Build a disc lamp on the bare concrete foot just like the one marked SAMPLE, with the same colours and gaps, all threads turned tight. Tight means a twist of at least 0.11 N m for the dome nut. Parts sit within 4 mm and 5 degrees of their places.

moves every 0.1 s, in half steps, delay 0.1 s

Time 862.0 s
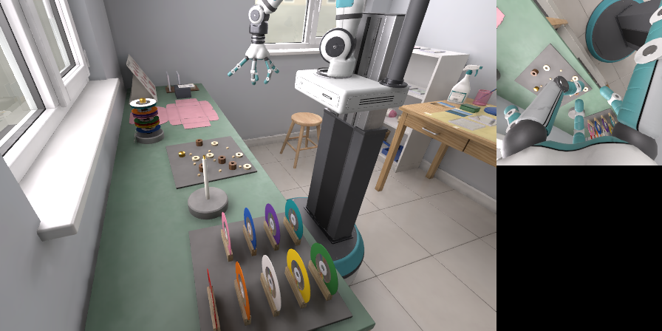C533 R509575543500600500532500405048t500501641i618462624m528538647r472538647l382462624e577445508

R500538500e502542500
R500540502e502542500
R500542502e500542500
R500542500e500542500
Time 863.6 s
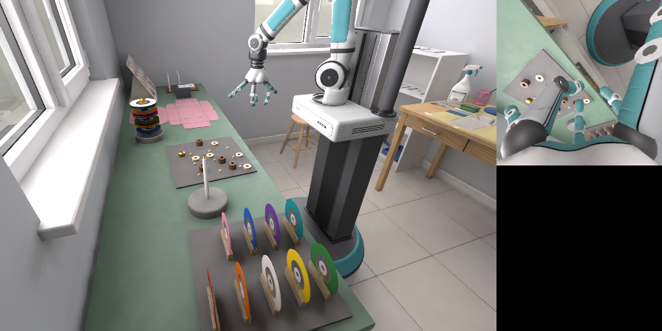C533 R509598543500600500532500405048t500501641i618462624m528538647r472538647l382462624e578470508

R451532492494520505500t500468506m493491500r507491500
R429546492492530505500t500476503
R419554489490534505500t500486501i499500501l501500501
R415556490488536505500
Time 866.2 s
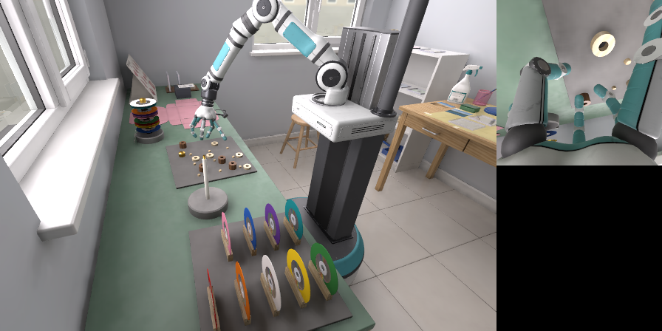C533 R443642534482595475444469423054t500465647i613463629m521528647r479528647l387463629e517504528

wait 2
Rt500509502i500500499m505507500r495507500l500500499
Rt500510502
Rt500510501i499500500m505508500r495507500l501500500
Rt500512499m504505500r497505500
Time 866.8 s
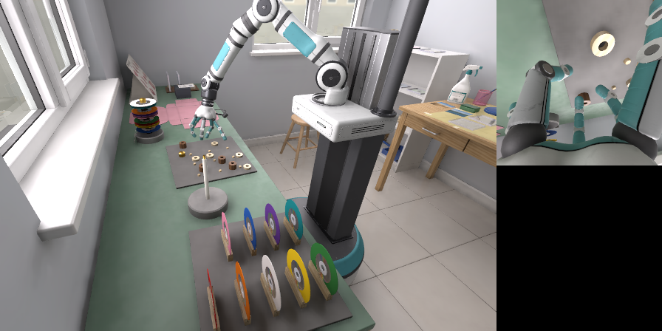C533 R443642534482595475444469423057t500472649i612464629m524533647r476533647l388464629e517504528

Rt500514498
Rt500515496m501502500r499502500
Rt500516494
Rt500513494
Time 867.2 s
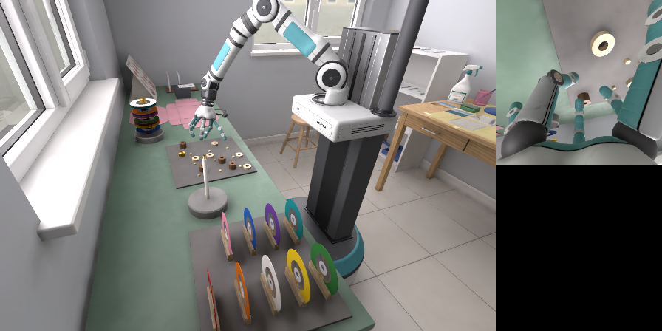C533 R443642534482595475444469423054t500488647i611464629m528537647r473537647l389464629e517504528

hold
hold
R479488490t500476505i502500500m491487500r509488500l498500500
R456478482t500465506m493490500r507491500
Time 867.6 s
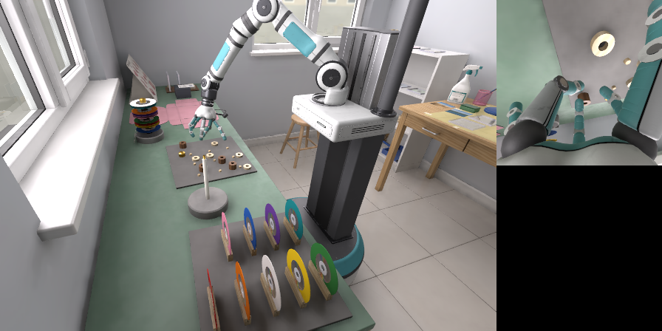C533 R443642534482595475444469423047t500501641i611464629m527538647r473538647l389464629e517504528

R442482477t500471504l499500500
R442494479t500485501
R450504480
R461508485
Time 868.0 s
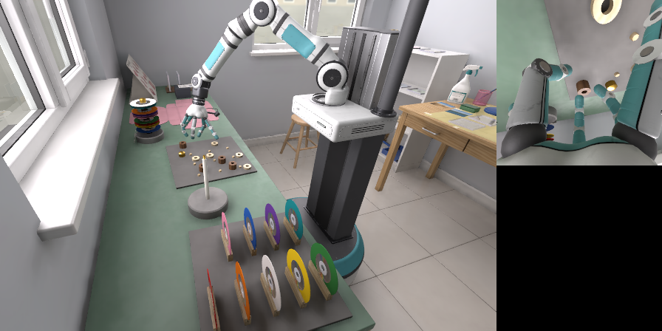C533 R432639529482595475444469423053t500467647i613464629m521528647r479529647l386463629e513507525

R473508488
R483508493
R492504499
hold
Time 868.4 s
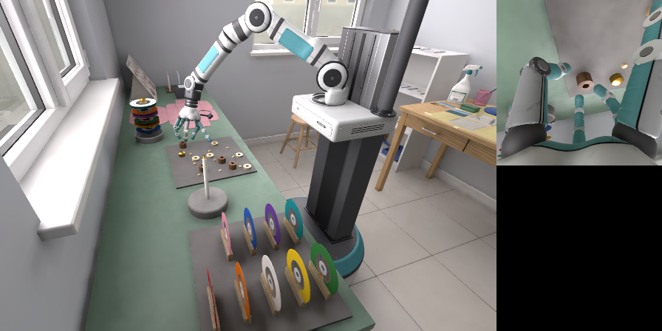C533 R425641527482595475444469423054t500465647i613464629m521528647r479529647l387464629e509512524

R502496500
hold
Rt500511500i502499497m505507500r495507500l496498495
Rt500510502
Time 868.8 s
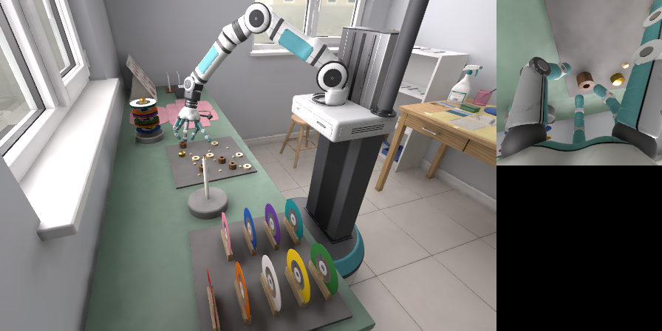C533 R425641527482595475444469423054t500465647i613464629m521528647r479529647l387464629e509512524

Rt500510501i501499499m505507500r495507500l498499497
Rt500511500i498500501m504505499r496505499l502501502
Rt500513499m503503500l503501503
Rt500514497i499501501r498502500
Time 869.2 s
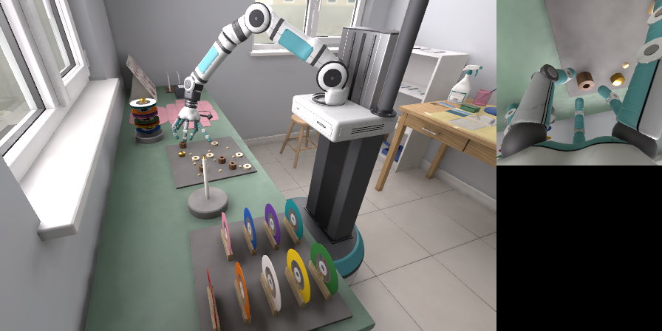C533 R425641527482595475444469423058t500478648i614463628m526536647r474536647l386463627e509512524

Rt500516494i500501500
Rt500513494m500501500
Ri499500501
hold
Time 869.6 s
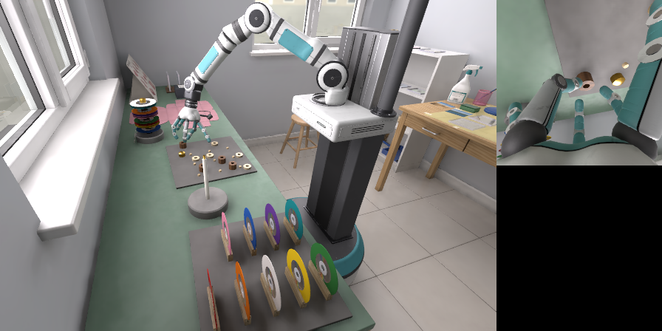C533 R425641527482595475444469423049t500497643i612464629m528537647r472538647l388463629e509512524

hold
R502514500l499500499
R502530500
R500536500
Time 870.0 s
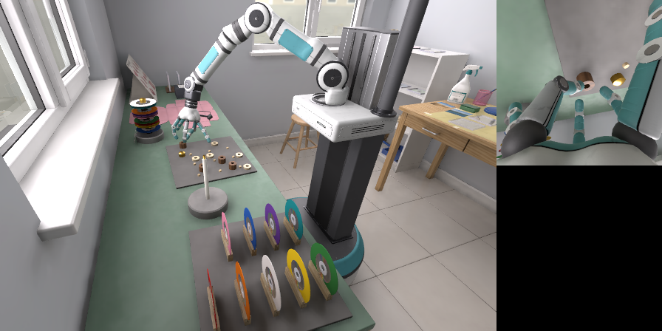C533 R425642527482595475444469423047t500500641i612464629m528538647r472538647l388463629e509513524

R502528500
R502514500i500500499l501500500
hold
R502498500l501500501
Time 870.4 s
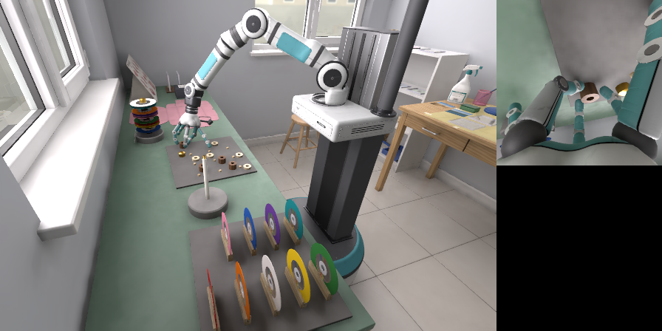C533 R425649527482595475444469423047t500500641i612464630m528538647r472538647l387463628e506517525

Ri501500499
Rt500503498m497496500r503497500
Rm498497500r502497500
Rm498497500r502497500
Rm498497500r502497500
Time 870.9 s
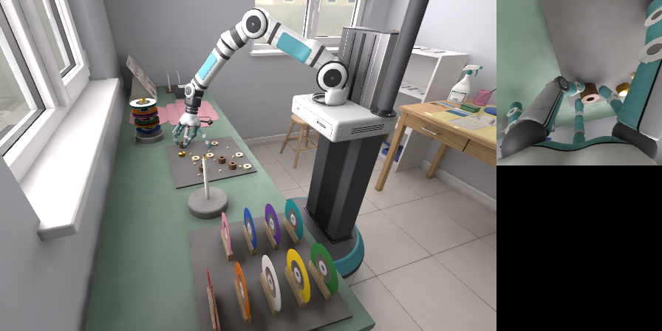C533 R425649527482595475444469423045t500502640i610465630m526536647r474537647l388463629e506517525

Rm498497500r502497500
Rm498497500r502497500
Rm498497500r502497500
Rm497497500r502497500
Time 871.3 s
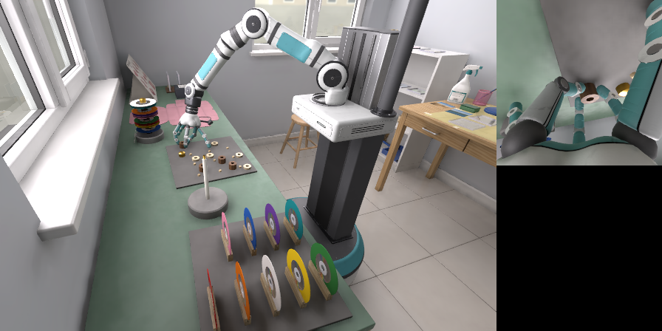C533 R425649527482595475444469423040t500503639i610465630m524532647r476533647l388463629e506517525

Rm497496500r502497500
Rr503497500
Rm497496499
Rm496496499r504498500
Rm495496499r504498500
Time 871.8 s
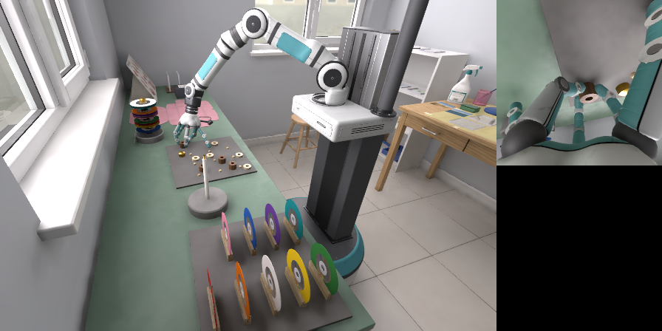C533 R425649527482595475444469423035t500503639i610465630m522528647r477530647l388463629e506517525

Rm494497498r505498499
R502496500m493499498r507497498
R502488500
R504462498
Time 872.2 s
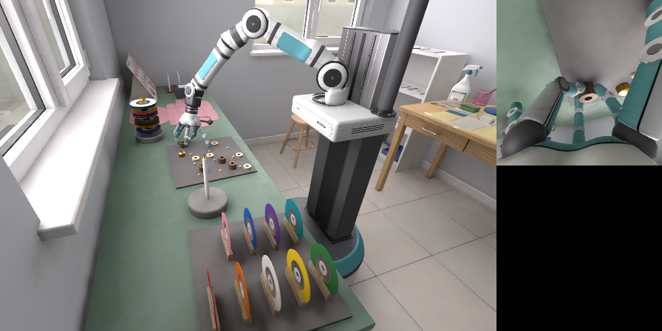C533 R425648527482595475444469423033t500503639i610465630m521526646r478529647l388463629e507517525

R505434490
R515420467
R527422441
R535434421500500500500
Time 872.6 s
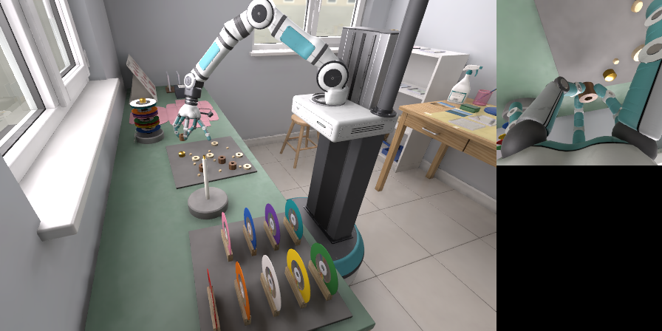C533 R427635522482595475444469423033t500503639i610465630m521526646r478529647l388463629e511508522

R538448410
R540454406
R540454406
R542454406
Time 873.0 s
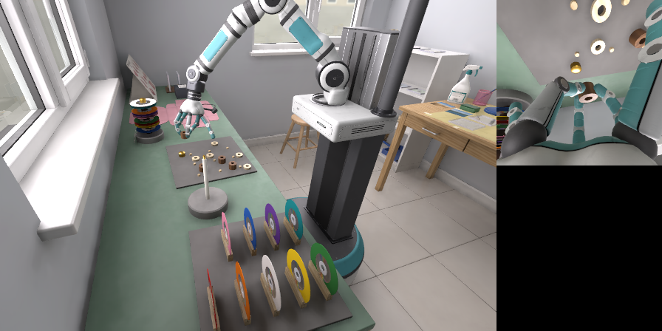C533 R434624503481595475444469423033t500503639i610465630m521526646r478529647l388463629e520496513

R542456408
R540456408
R540456406
R540454406
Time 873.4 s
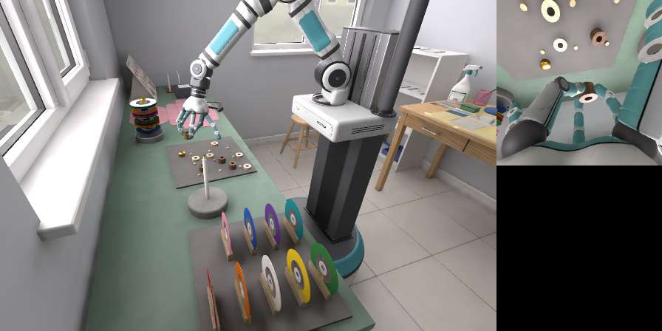C533 R443615483481595475444469423033t500503639i610465630m521526646r478529647l388463629e530488504

R542454408498500500500
R540454408
R540456408
R540456408
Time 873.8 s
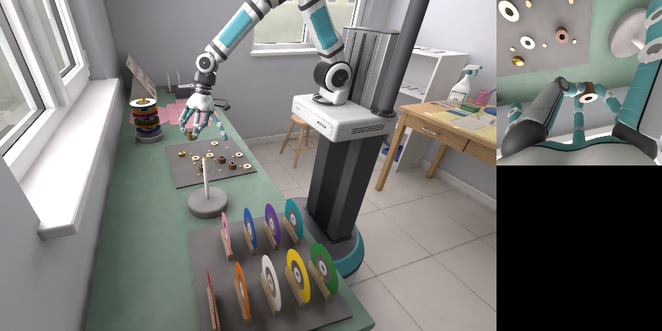C533 R451605462481595475444468423033t500503639i610465630m521526646r478529647l388463629e540482497

R540456408
R540456408
R540462410
R537478416
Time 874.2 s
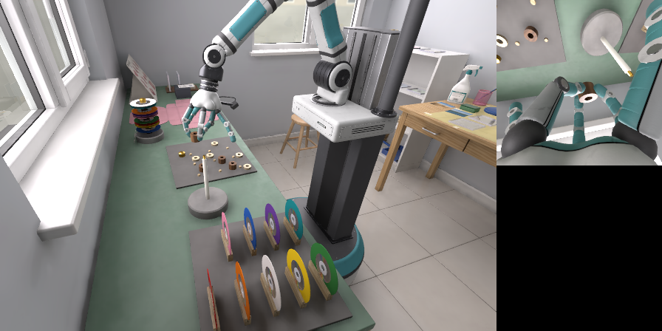C533 R460596442481595475444469423033t500503639i610465630m521526646r478529647l388463629e548478492

R533492423
R528500437
R524500452
R517498466
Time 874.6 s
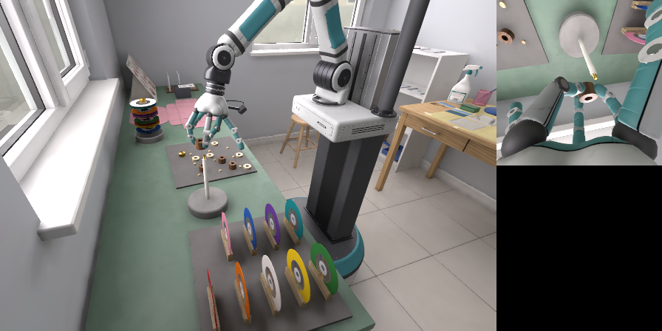C533 R466595426481595475444469423033t500503639i610465630m521526646r478529647l388463629e551478487

R512498477
hold
R502500500
hold
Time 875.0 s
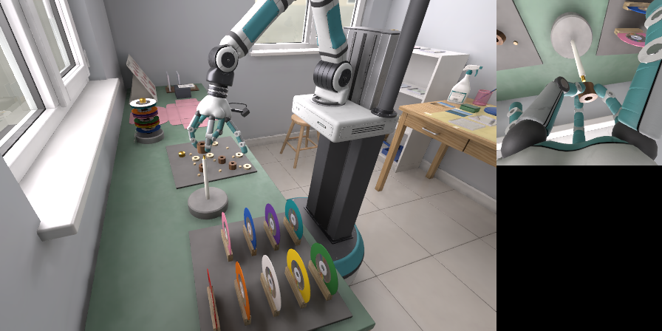C533 R468595422481595475444469423033t500503639i610465630m521526646r478529647l388463629e551479485

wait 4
R502498504
hold
R500498504
hold
hold
hold
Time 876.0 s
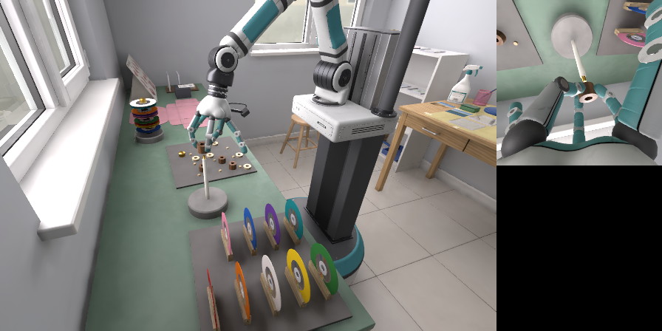C533 R468595422481595475444468423033t500503639i610465630m521526646r478529647l388463629e551479485

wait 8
R498510498498500502500
R493524495
R495532494
R498532498
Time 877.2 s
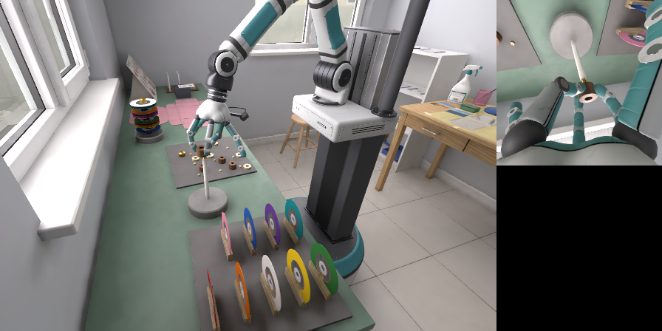C533 R467599421481595474444468424033t500503639i610465630m521527646r478529647l388463629e549480484

R502542504498500502500
R502554504
R502572504m495499499
R500586502498500502500
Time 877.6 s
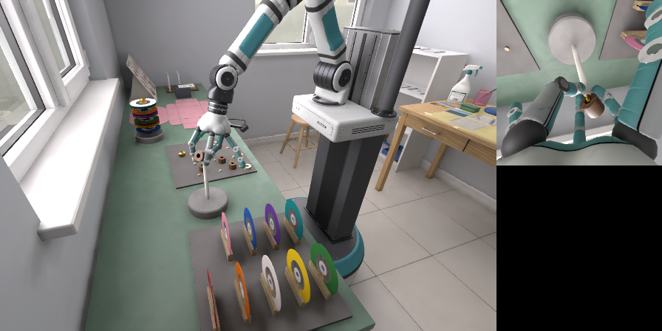C533 R467609421480594473445467424029t500503639i610465630m516527645r483528646l388463629e545482481

R500592502
R502592504
R502590504
R502584502
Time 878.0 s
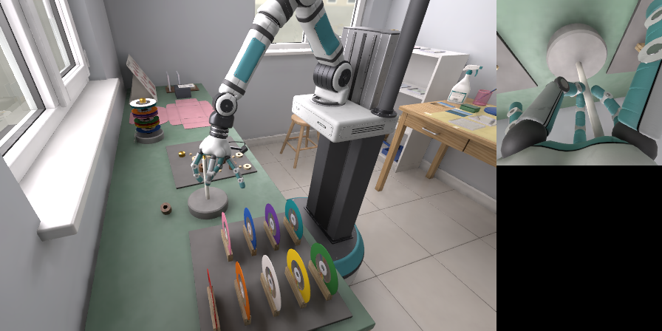C533 R467630421479594473445466424028t500503639i610465630m516526645r484527646l388463629e535490475

R500564500
R500542500
R500520502
hold
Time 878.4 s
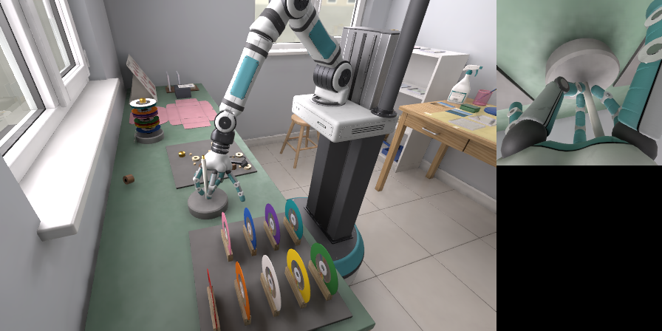C533 R467642421478594472445465424028t500503639i610465630m516526645r484527646l388463629e529498470

hold
hold
hold
hold
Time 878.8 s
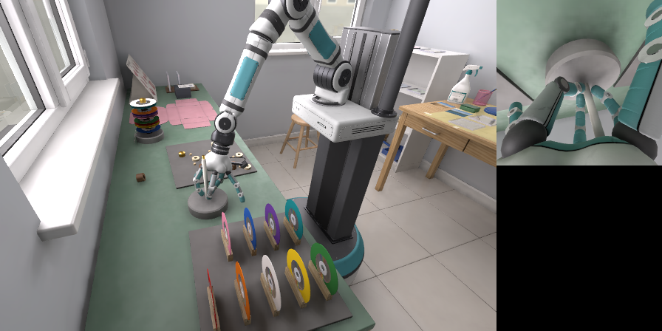C533 R467642421478593472445464424028t500503639i610465630m516526645r484527646l388463629e528498470

hold
hold
hold
hold
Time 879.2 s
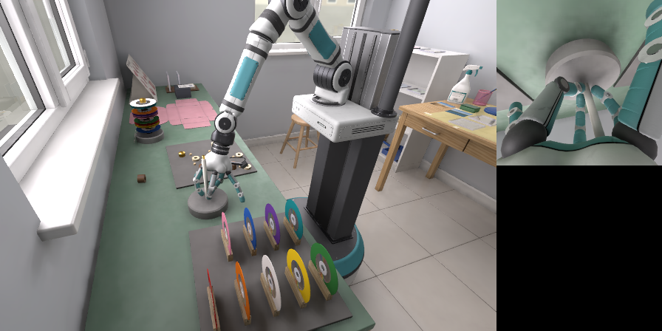C533 R467642421478593472445464424028t500503639i610465630m516526645r484527646l388463629e528498470

hold
Rm505503501r495502501
hold
hold
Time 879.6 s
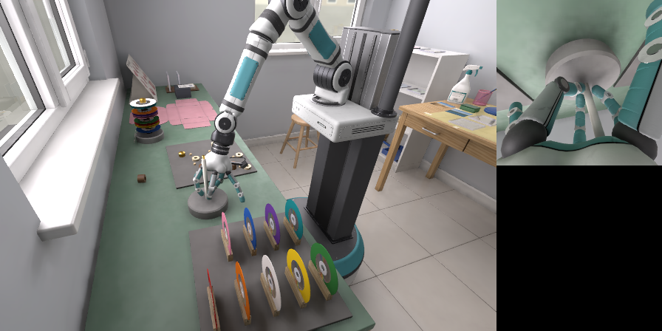C533 R467642421478593472445464424029t500503639i610465630m517527645r483527646l388463629e528498470

Rm503504500r497503500
Rm503504500r497503500
Rm503504500r497503500
Rm503504500r497504500
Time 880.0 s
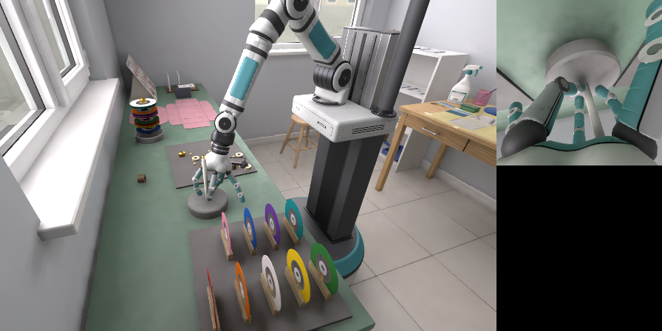C533 R467642421478593472445464424037t500503639i610465630m523532646r478531646l388463629e528498470

Rm503504500r497504500
Rm503504500r497504500
Rm503504500r497504500
Rm503504500r497504500
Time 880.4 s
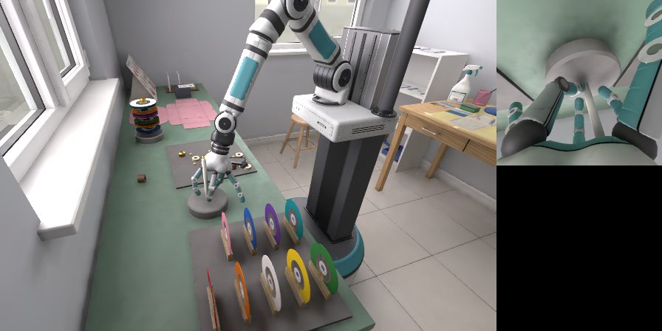C533 R467642421478593472445464424045t500503639i610465630m526536646r475535646l388463629e528498470

Rr497504500
R505496506t500487505i499500502m491488501r508489501l499500500
R516484521t500473506m489485500r511485500
R528468542i500500501
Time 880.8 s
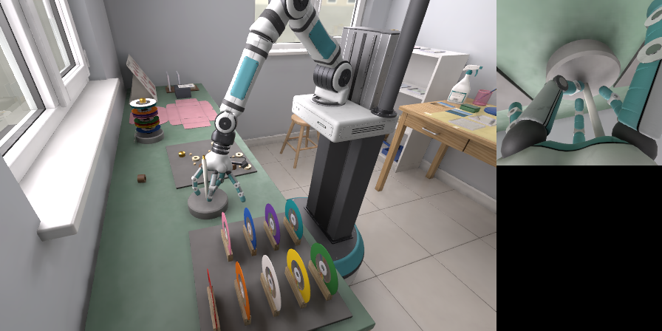C533 R467642422478593472445465424042t500496642i611464630m524534647r476533647l387463629e528498470

R539454557t500480503i502499498
R536446561502502498500t500490502m498497500
R505436552502508496500i502499498
R470426541501514494500
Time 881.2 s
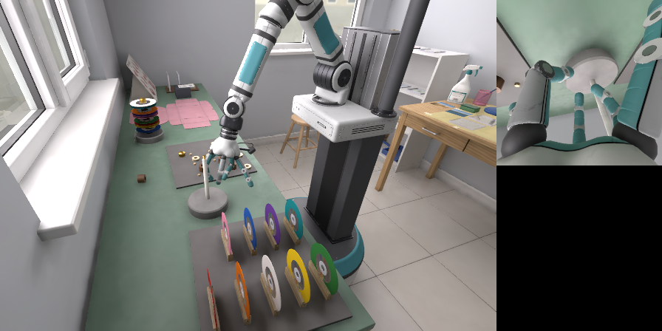C533 R474632432479594473444466425042t500472646i612464630m517524646r483523646l387463629e535489477

R443424531501518494500
R428424523503522494500
R423424517503522494500
R421424517504522496500
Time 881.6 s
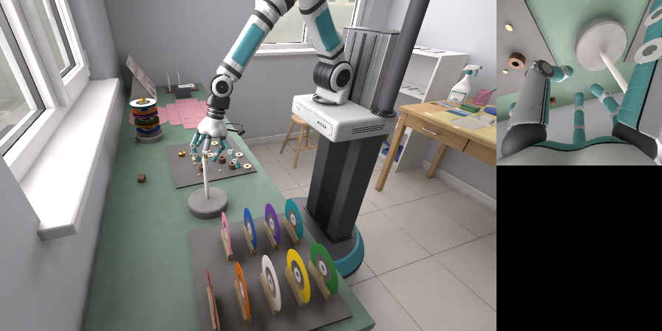C533 R461616438480595477432470433042t500471647i613463629m517523647r483523646l387463629e539484484

R421426517504522496500
R419434517502524496500
R415464518502524496500
R411500518504526496500
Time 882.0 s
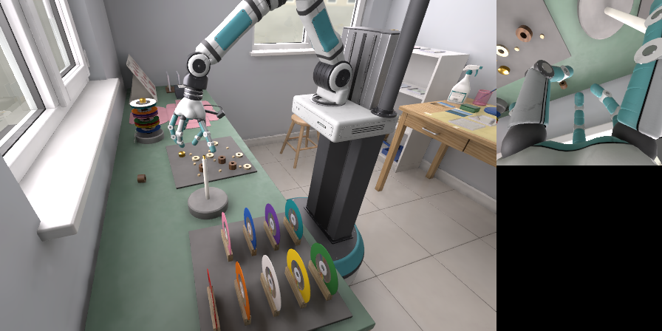C533 R444601442480596482421473445042t500471647i613463629m517523647r483523646l387463629e537485486

R411536518504524496500
R415556518502524498500
R419564519502524500500
R419566517502524500500
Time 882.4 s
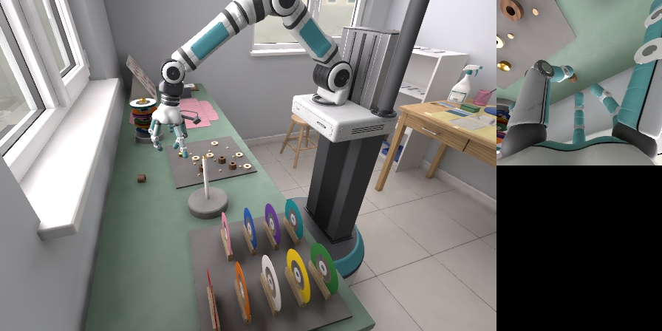C533 R425610445481597489411478460042t500471647i613463629m517523647r483523646l387463629e523497484

R419566517502522500500
R421566515502522500500
R431560514502520500500
R439552514502518502500
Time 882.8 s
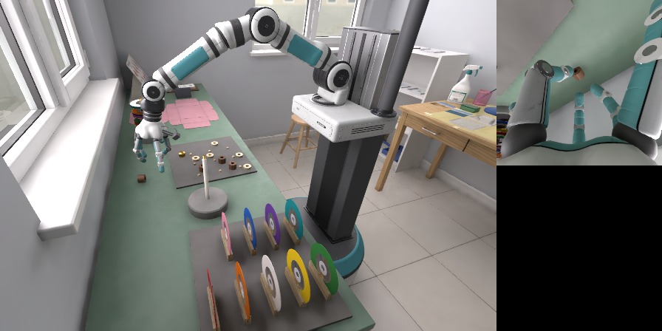C533 R408625449481598494405480475042t500471647i613463629m517523647r483523646l387463629e509515481

R449540511500514502500
R461532508500512502500
R472522506500508502500
R482514506500506500500
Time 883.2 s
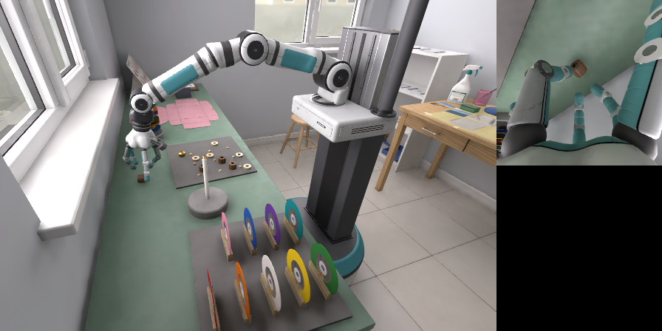C533 R397633451480598497403480485042t500471647i613463629m517523647r483523646l387463629e501533481

R492506505
hold
hold
hold
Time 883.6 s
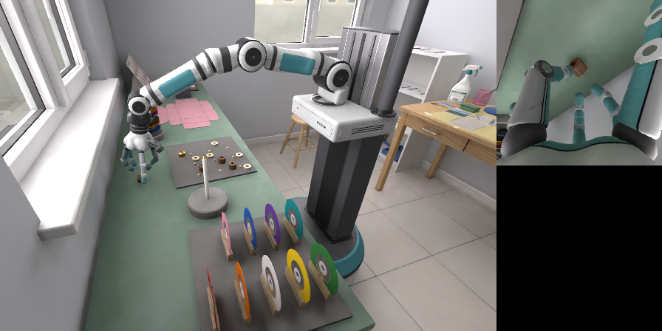C533 R395635452481598497403481487042t500471647i613463629m517523647r483523646l387463629e500538481

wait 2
R500498500
hold
R502498500
hold
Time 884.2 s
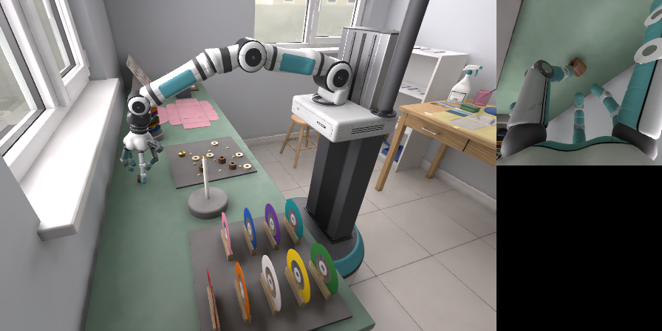C533 R395635451481598497403480487042t500471647i613463629m517523647r483523646l387463629e500538481

hold
R502516502
R502534502500498500500
R500540502
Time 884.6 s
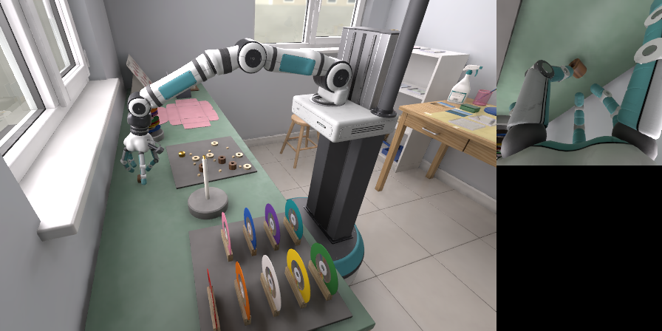C533 R395637451481598497403481487042t500471647i613463629m517523647r483523646l387463629e499539481

R496534502
R496528502
R498524502
R500514502
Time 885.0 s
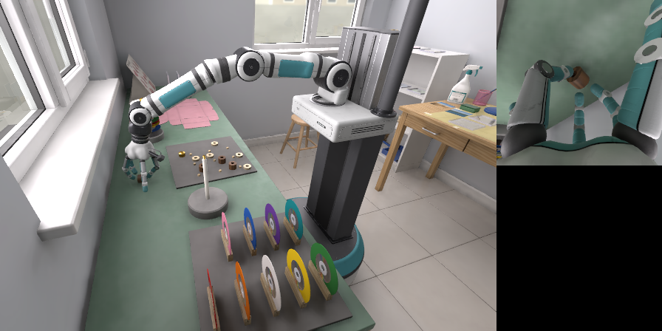C533 R395645451481598497403481486042t500471647i613463629m517523647r483523646l387463629e498546480

hold
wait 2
Rt500504500m498497500r502497500
Rt500505500m497496500r503496500
Rt500505500m497496500
